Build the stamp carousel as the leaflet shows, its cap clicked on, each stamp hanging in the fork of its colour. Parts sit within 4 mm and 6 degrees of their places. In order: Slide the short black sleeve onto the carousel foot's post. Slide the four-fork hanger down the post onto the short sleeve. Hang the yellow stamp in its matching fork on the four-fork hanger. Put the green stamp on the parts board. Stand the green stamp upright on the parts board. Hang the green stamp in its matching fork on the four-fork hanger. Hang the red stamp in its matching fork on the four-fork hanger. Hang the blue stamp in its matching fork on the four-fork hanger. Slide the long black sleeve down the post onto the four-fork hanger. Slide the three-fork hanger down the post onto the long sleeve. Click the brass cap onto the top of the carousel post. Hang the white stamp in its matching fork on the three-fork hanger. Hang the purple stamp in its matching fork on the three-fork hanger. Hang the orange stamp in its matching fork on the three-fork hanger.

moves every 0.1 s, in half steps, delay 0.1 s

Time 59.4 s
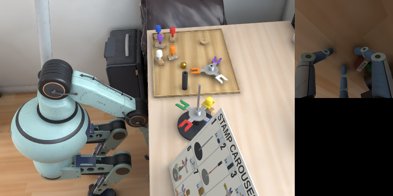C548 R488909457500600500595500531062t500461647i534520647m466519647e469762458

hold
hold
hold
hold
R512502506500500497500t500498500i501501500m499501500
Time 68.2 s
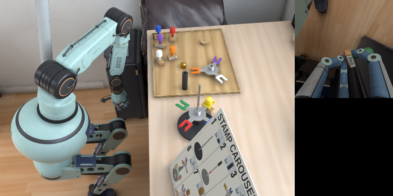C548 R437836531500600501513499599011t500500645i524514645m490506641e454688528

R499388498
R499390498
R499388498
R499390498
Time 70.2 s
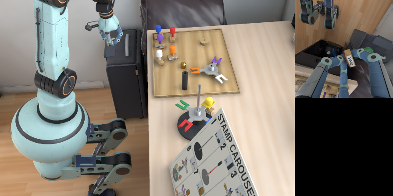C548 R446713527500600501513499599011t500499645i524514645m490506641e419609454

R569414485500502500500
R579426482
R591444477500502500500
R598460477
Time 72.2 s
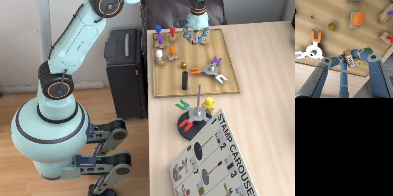C548 R538708504500600503517497598011t500499645i524514645m490506641e458631472

R504522499
hold
hold
R500500500
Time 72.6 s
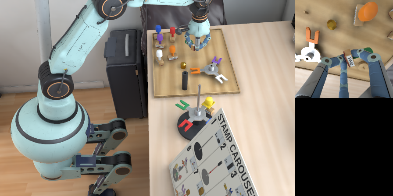C548 R539712503501600503517497598011t500499645i524514645m490506641e458632472

hold
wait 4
R500514500
R500530500
R499540498
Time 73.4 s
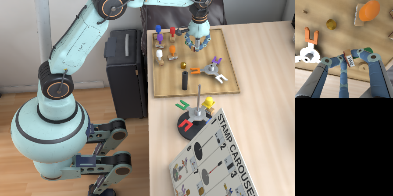C548 R539714503501600503517497598011t500499645i524514645m490506641e459632472

R499540498
R500532500
R500522500
R500510500
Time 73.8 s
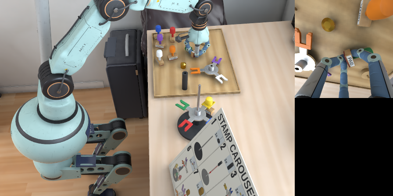C548 R538722503501600503517497598011t500499645i524514645m490506641e460634473

hold
hold
Rt500506497i484491493m504498498
Rt500502499i495497498m501499499
Rt500499500i501501500m499501500
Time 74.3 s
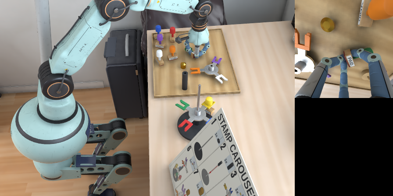C548 R539722503501600503517497598011t500499645i525514646m490506641e460634473

Rt500497500i502502500m497502500
Rt500495500i503502500m496503500
Rt500474500i515509500m484510503
Rt500471500i517511500m485509504
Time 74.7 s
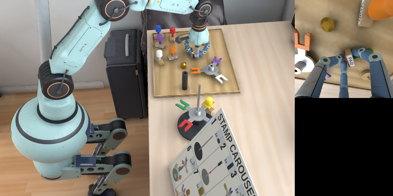C548 R539722503501600503517497598027t500489646i530517646m484510642e460634473

Rt500479500i513508500m490506504
Rt500492501i504503501m496502503
Rt500498501i499499501
Rm499500501
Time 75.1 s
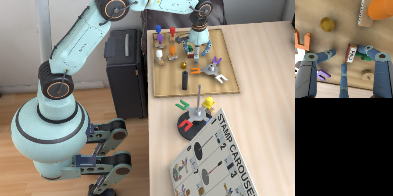C548 R539722503501600503517497598057t500468647i541523647m473516647e460634473

hold
Ri497498500
Ri494497500
Ri494497500
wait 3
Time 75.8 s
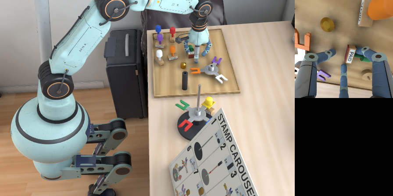C548 R539722503501600503517497598053t500468647i535520647m473516647e460634473

Ri498499500
Ri496498500
Ri493496500
hold
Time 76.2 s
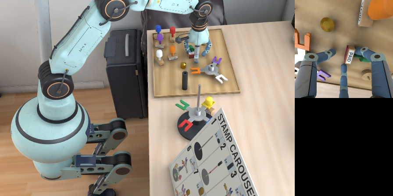C548 R539722503501600503517497598050t500468647i532518647m473516647e460634473

hold
hold
hold
hold
R498484501
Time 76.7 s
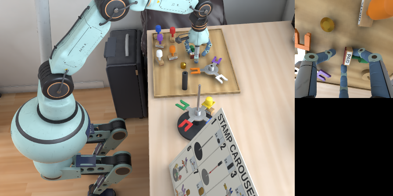C548 R539722503501600503517497598047t500468647i528516647m473516647e460634473

R495468504500502500500t500501500i499500500
R493456508498508501500
R494454512497516500500
R493460521496526498500
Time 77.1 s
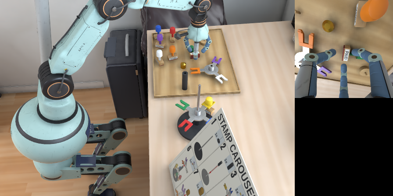C548 R538715504501600502522498598046t500469647i527516647m473516647e458632473

R492470526494534499500
R492482529494538499500
R492492526494538499500
R495498519493538498500
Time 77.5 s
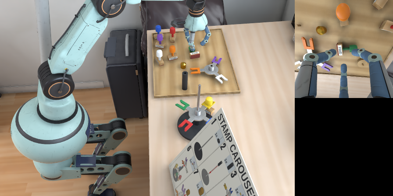C548 R536710510502600498545500589046t500469647i527516647m473516647e457632476

R495502516493538498500
R495504516494536499500
R495506519494534499500
R495508519496526498500
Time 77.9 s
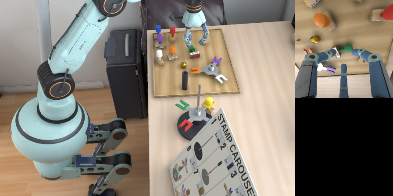C548 R535710513502600493568503573046t500469647i527516647m473516647e458633479

R493508518497516500500
R497504510
R500502503500502500500
hold
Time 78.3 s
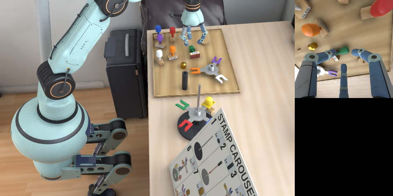C548 R534711516502600491575505566046t500469647i527516647m473516647e458634480

hold
hold
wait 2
R502514499
R502528499500498500500
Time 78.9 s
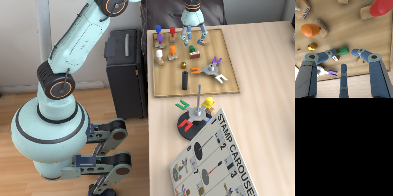C548 R534712516502600491576504565046t500469647i527516647m473516647e458634480

R503538498
R503540498
R502536499
R500528500
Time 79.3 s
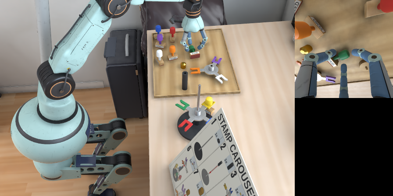C548 R535720516502600491575505566046t500469647i527516647m473516647e460636481

R500516500
hold
Rt500505500i496497500m505498500
hold
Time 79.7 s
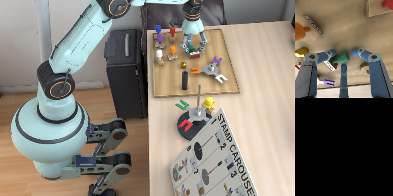C548 R535722516502600492575504566045t500470647i527515647m473515647e460637481

Rt500505500m505497500
Rt500505500i495497500m505497500
Rt500505500i495497500m504497500
Rt500505500i495497500m505497500
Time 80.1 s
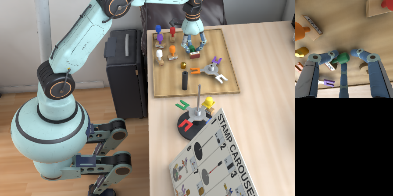C548 R535722516502600492575504566033t500477647i524514647m480512647e460636481

Rt500503500i495497500m502499500
Rt500500499i494497500m500500499
Ri494497499
Ri494496499
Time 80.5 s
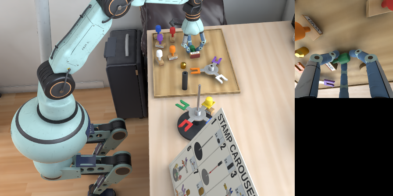C548 R534722516502600492575504566030t500477646i520512647m480512647e460636481

Rt500502500i497498499m502498500
Rt500505499i495497498m507496498
Rt500508497i492495496m511493495
Rt500509496i490494495m512492494
Rt500506498i494497497m507494497
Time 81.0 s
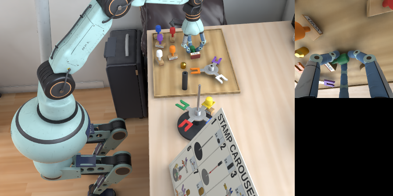C548 R535722516502600492575504566026t500479646i517510646m481512646e460637481

Rt500505498i495498498
hold
hold
R500484500
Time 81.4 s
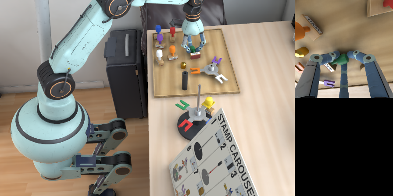C548 R535723516502600491575504566024t500479646i516509646m482512646e460637481

R500468500500498500500
R499466498497492502500i496499499m506493497
R499470496491484505500
R498468491485478504500
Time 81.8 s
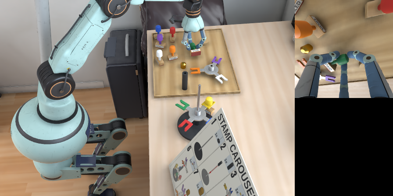C548 R534717515501599490572506569025t500479646i516509646m481511646e460636481

R496460485482472506500
R493454481481468507500
R494456479479466509500t500506498m508493496
R494460479479468509500t500507497i495497497m509492495
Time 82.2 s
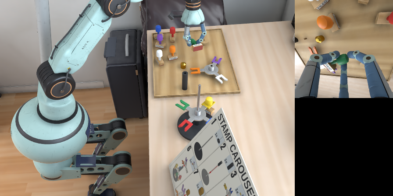C548 R533708512500597477555519581025t500479646i516509646m481511647e459636483

R493466481480468510500t500506498i497498499m508493496
R493468481481468512500i498499499m507493496
R493470481481468512500
R494474482480468510500
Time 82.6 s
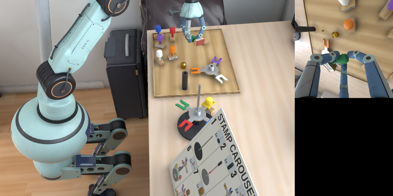C548 R532700507500593463532535588025t500479646i516509646m481511646e458636484

R492478483480470510500
R492480483480470513500
R494480482481468515500
R493484485481470515500
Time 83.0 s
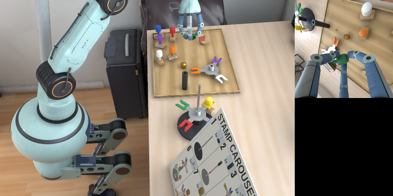C548 R530695503502587450508550587025t500479646i516509646m481511646e457636485

R491486485481470515500
R493488485481470515500
R493490485481470515500
R492492486481470515500
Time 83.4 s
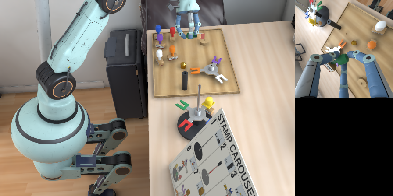C548 R529692499506579439483561578025t500479646i516509646m481511646e455634486

R492492486481470517500
R492492486481472517500t499507497i499499499m507492496
R493494488481472517500
R493496488481472517500
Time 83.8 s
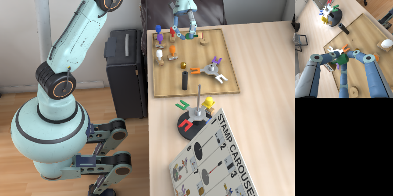C548 R527690496510572431461566564025t500479646i516509646m481511646e454633486

R493496488481472517500
R491498489481474517500
R490498487481472517500
R493498488481472517500
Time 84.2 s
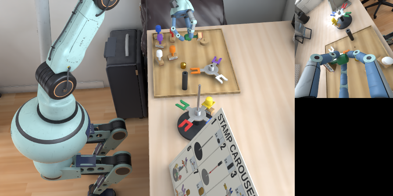C548 R526689493517562423439568541025t500479646i517509646m481511646e451630486

R493496488479474519500
R493498488479474519500
R492500486480474520500
R490500487480474520500
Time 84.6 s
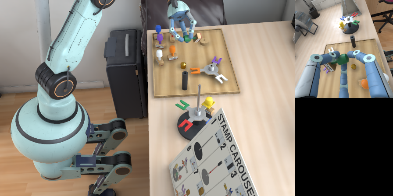C548 R524688490525553419424562517025t500479646i517509646m481511646e448628485

R491500489479474519500
R490500487479476519500
R492500486478476520500
R492502486478476520500
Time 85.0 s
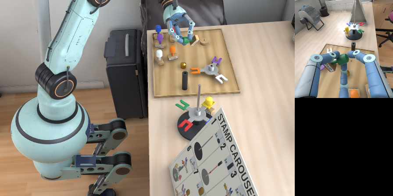C548 R523688487534544417414551492025t500479646i517509646m481511646e445626483

R492502486478476520500
R489502486478476520500
R489502486478476520500
R491504485478476520500
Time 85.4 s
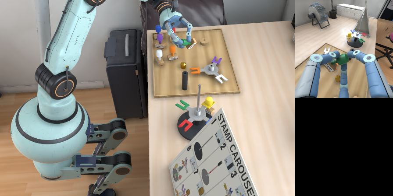C548 R521688484542536417411536471025t500479646i517509646m481511646e443624481

R489504483476478518500
R489506483476478518500
R489506483476478518500
R487508483476478518500
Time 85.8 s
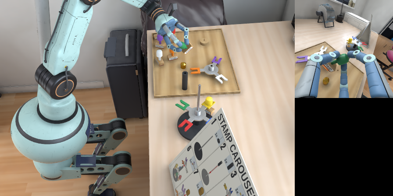C548 R519689481553527420415514449025t500479646i517509646m481511646e440621478

R485510481476478518500
R486512478475478520500
R486516478475478520500
R486520478473478518500
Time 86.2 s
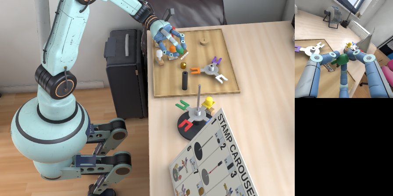C548 R516692476563520425425491435025t500479646i517509646m481511646e437618475

R483522478475478517500
R482528476473478518500
R480534475473480518500
R480542475474480515500
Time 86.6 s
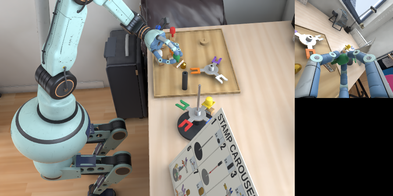C548 R513697472572515433439469427025t500479646i517509646m481511646e437618474

R480546478477482513500
R484540482483486511500
R489530489489492509500
R494516495495496504500
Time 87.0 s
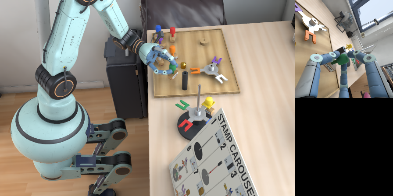C548 R509706468579512440451452427025t500479646i517509646m481511646e440620476

hold
hold
hold
hold
hold
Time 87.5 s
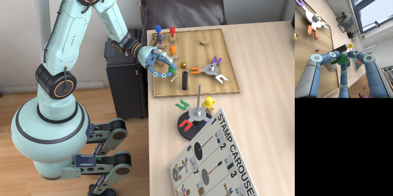C548 R509707467580512441453451427025t500479646i517509646m481511646e440620476

R500508500497500500500
R501516502496500501500
R501520502495500504500
R501518502497500502500
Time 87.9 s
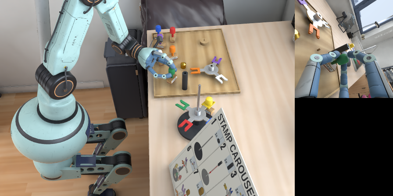C548 R509710468579511440453448428025t500479646i517509646m481511646e443622478

R500516500
R500512500
R500506500
hold
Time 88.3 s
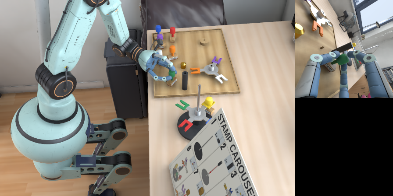C548 R509713468579511440453448428025t500479646i517509646m481511646e445624480

hold
Rt500503499i499500500m504496498
Rt500500501i499500500m501500500
Rt500498500i502501500m498501500
Rt500496500i504502500m496502500
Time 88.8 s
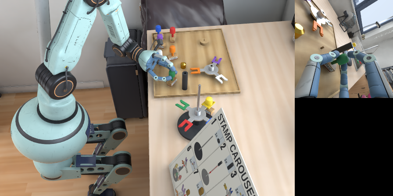C548 R509712468579511440453448428027t500478647i517510646m480512647e445624480

Rt500491499i509505500m492504500
Rt500492500
Rt500495500m496502500
Ri503502500
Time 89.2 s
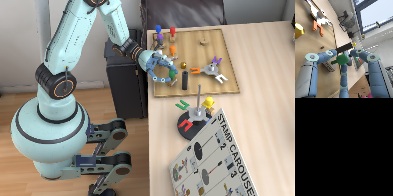C548 R509712468579511440453448428044t500469646i525514646m473515647e445624480

hold
hold
R489494509
R478488517
R473486518502504499500t500504499i496498499m505497499
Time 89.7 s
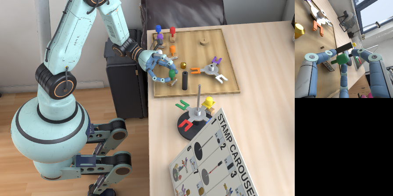C548 R508712468579511440453448428045t500469646i527515646m473515647e444624480

R474490512506508498500t500502500i498499500m501499500
R467492503513516497500t500503500i497498500m504498499
R455492491519524495500t500499501i501501501m499500501
R448490485522530493500i501501501
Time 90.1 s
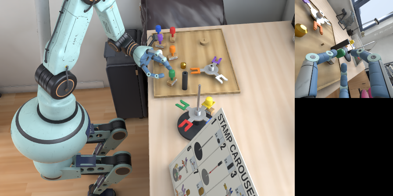C548 R502710471576513436448452429040t500472646i524514646m476514646e440622480

R444490483522530493500t500499500
R445488482522530493500
R448484482522532493500
R454482483523532490500
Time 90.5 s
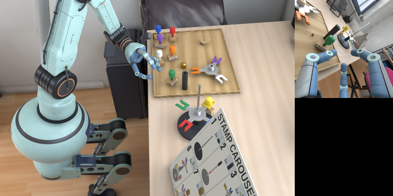C548 R488707466560523423430469436042t500471647i525515647m475514647e433617475

R459482483521532488500
R465482484520532490500
R472482486520532490500
R475480487521532488500
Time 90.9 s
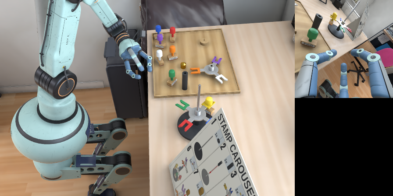C548 R479704463543532416415484450042t500471646i525515647m475514647e429614469

R479480489520532487500
R481480489517532487500
R487480490516532488500
R490480490517532487500
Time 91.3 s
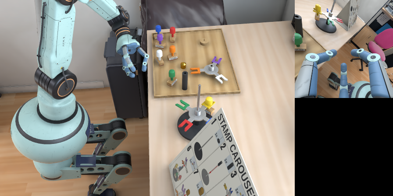C548 R474700460526541413404499471042t500471646i525515647m475514647e425611463

R493480491517530487500
R494480492516530485500
R497480492516532485500
R501480494515532486500
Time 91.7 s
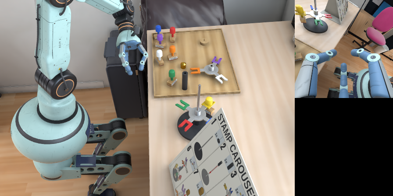C548 R472696458511551415401512495042t500471646i525515647m475514647e421610459

R502480493515532486500
R504482495513532485500
R505482496513532485500
R508484497513532485500
